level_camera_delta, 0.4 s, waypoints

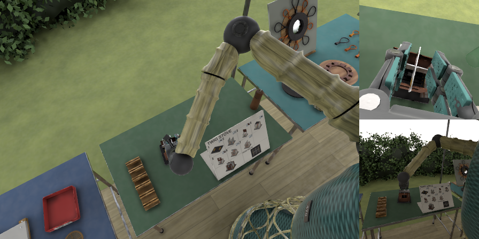R -97 892 435, -22 67 71, 95 0 30, 36. Base. Camera 1042, -6 85 53, 100 7 0

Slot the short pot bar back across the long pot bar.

R504427487500500500534
